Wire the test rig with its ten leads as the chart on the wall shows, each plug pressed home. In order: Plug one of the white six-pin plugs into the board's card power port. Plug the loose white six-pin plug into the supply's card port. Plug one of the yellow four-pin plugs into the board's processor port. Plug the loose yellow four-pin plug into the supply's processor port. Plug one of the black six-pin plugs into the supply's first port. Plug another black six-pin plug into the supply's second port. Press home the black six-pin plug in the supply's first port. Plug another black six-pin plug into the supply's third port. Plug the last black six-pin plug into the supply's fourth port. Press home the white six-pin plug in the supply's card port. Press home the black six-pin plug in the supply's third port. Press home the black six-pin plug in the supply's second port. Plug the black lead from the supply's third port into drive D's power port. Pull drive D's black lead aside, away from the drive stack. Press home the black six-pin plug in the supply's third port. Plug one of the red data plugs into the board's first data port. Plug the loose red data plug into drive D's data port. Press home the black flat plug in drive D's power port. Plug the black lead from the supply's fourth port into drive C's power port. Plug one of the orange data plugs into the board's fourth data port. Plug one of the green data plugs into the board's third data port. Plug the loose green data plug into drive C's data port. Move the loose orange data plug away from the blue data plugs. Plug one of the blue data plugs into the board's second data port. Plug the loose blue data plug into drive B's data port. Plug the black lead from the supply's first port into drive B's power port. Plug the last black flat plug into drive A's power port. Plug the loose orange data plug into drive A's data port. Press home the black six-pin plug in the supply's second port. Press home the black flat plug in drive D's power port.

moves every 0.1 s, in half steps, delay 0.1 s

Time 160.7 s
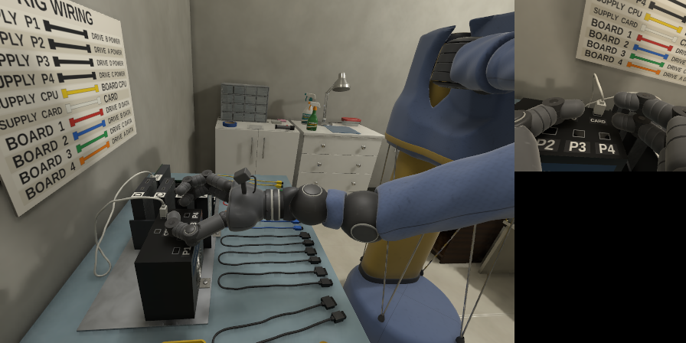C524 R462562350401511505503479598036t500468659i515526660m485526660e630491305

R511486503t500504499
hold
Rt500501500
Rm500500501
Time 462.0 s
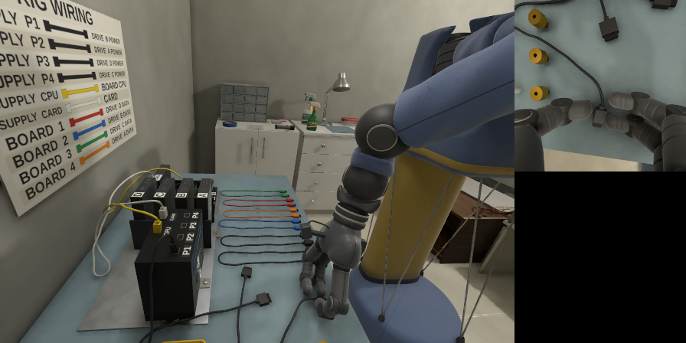C524 R534605335476595478497522597020t500477658i515521660m485518658e625452310

Rm500506504
R503504500t500501500m500507504
R503502500t500501500m500507505
R504500504490498501500m500508505
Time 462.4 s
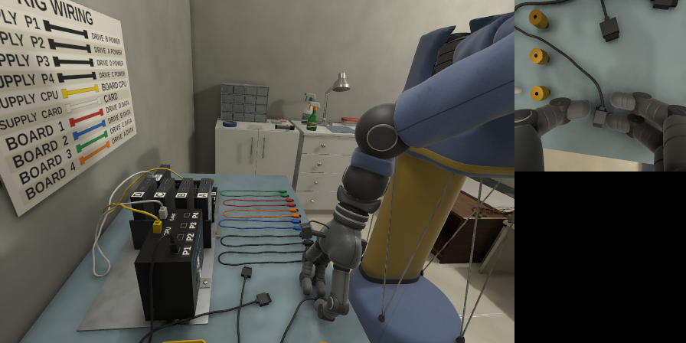C524 R534605335476594477497523597021t500477659i515522660m485519658e625452310

R506498509476494501500m500508505
R503500511473496501500m500508505e419496520
Re446504513
R503508503493498501500m500510505
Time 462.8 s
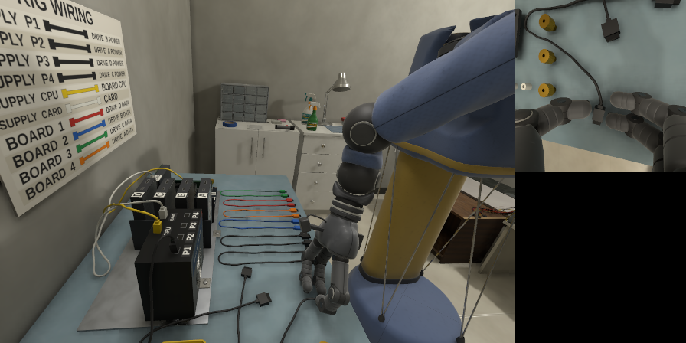C524 R534604335477591466495534594020t500477659i515522660m485518659e616449313

Rm500511505
hold
Rm500512505
hold
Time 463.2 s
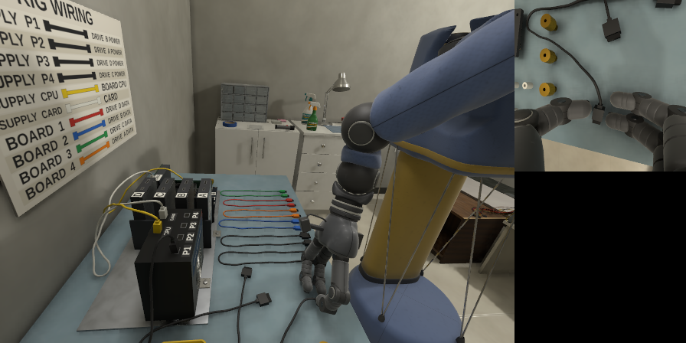C524 R534604335477591466494534594020t500477659i515522660m485518660e615449313

Rm500513505
hold
Rm500514505
hold
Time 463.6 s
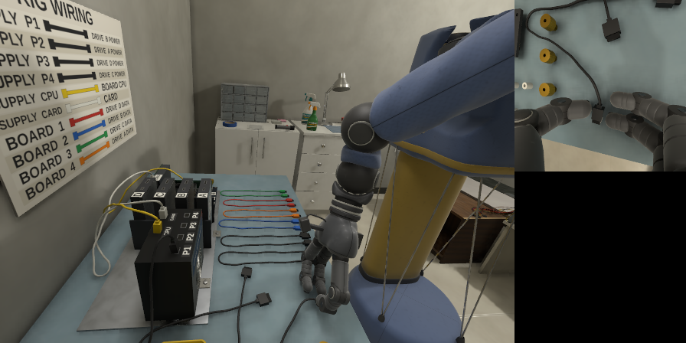C524 R534604335477591466495534594020t500477659i515522660m485518660e615449313

Rm500515505
R501508504496500501500m500515505
R501510501501502501500m500516505
R500510500507504502500
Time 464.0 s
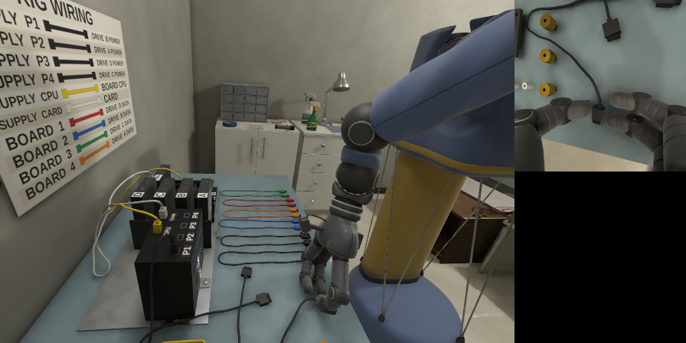C524 R534604335477591467495533594021t500477659i515522660m485519660e615449313

R500512500m500516505
R499512501
hold
Rm500515506
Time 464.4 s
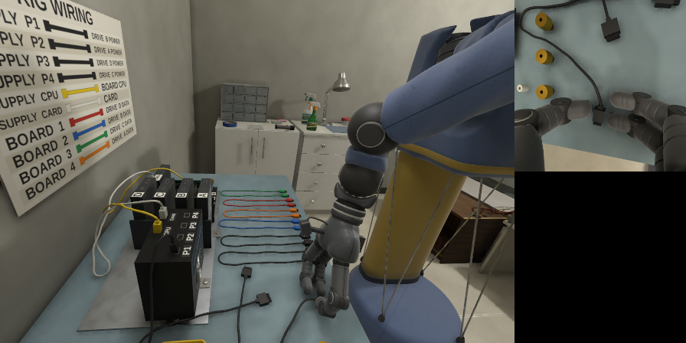C524 R534604335477593471497529596022t500477659i515522660m485521659e620450312

hold
hold
Rt500505500i500495500m500502503
Rm500498501
Ri500495500m500497501
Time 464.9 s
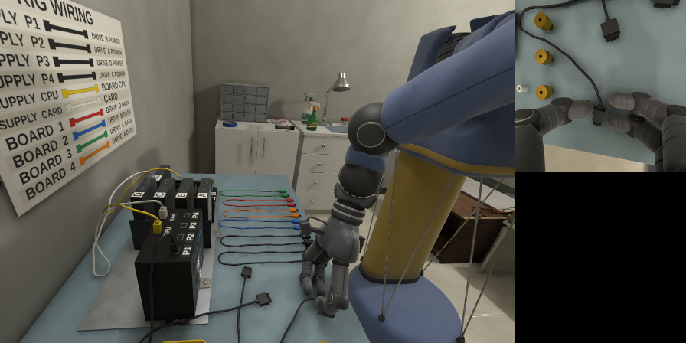C524 R534604335477593472497529596017t500480659i515520660m485519659e620450312

Rt500503500i500495500m500497501
Rt500503500i500495500m500497501
Rt500503500i500495500
Rt500504500i500495500m500498502
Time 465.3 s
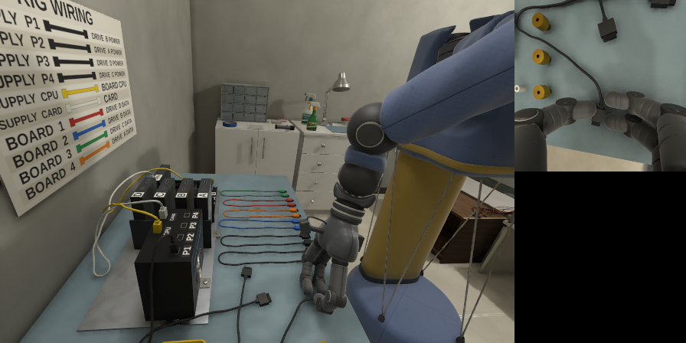C524 R534604336477593472497528596008t500484659i515514660m485516658e620450312

Rt500504500i500495500m500498502
Rt500500499i500498500m500502502
Rt500504496i500497497m500498499
Rt500509494i500494496m500494497
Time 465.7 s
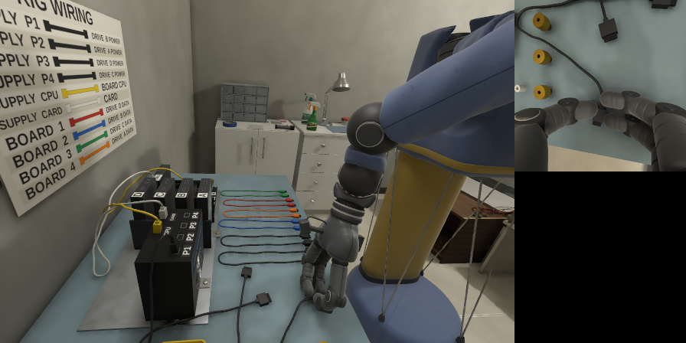C524 R534604335477593472497528596005t500485659i515509660m485516659e620450312

Rt500512493i500492495m500491497
Ri500494497m500491497
Rt500512492i500496498m500489496
Rt500513492i500497499
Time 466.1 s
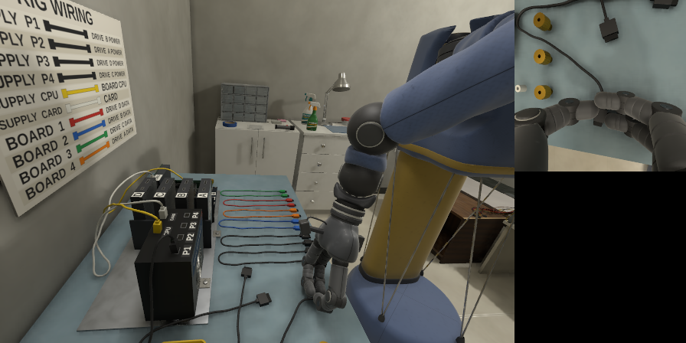C524 R534604335477593472497528596000t500487658i515502655m485517659e620450312

Rm500488496
hold
Rt500508495m500492497
Rt500502499i500500499m500498499
Rt500499500i500501500m500501500
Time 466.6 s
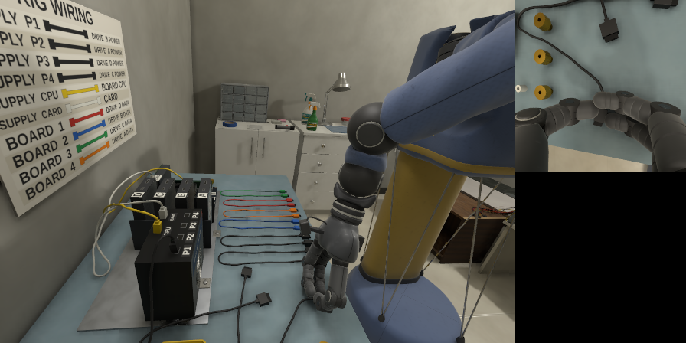C524 R534604335477593472497529596000t500487659i515501655m485517659e620450312

Rt500497500i500503500m500503500
Rt500496500i500504500m500505501
Rt500494500i500508501m500508502
Rt500492500i500516503m500514504
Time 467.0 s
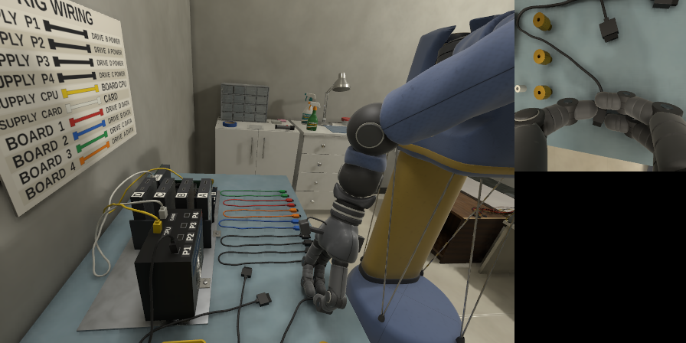C524 R534604335477593471497529596003t500484659i515503655m485517657e620450312

Ri500515504m500516505
Ri500511503m500517505
Rm500518505
Ri500503501m500519506
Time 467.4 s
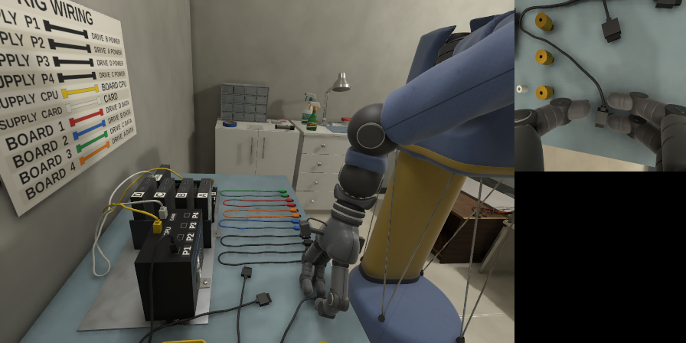C524 R534604334477593471497529596021t500477659i515519659m485520657e620450311

Rm500519506
Rm500519506
Rm500519506
R503510506499500501500m500520507
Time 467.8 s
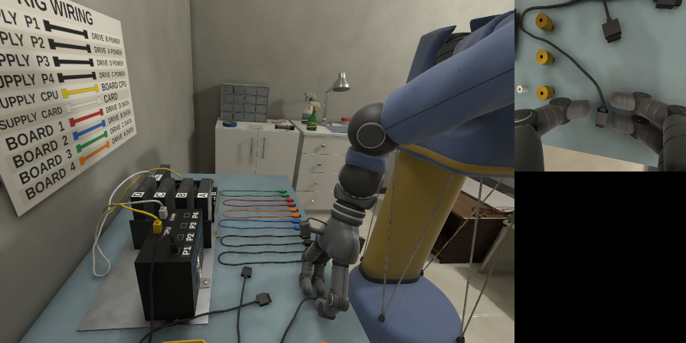C524 R534604334477593471497529596024t500476659i515522660m485524658e620450311

R499512504507508496500m500520507
R497512503513512490500m500521507
R499512504507508493500m500521508
R500512506m500521508
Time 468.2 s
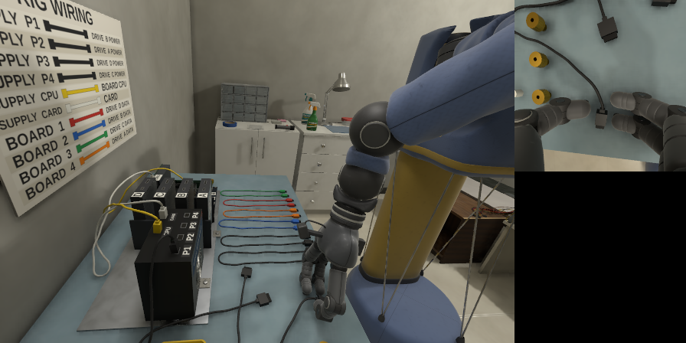C524 R533605334480596479503522597026t500476659i515522660m485526657e622450311

hold
Rm500521509
Rm500522509
Rm500522510
Rm500523510
R503510509493498504500
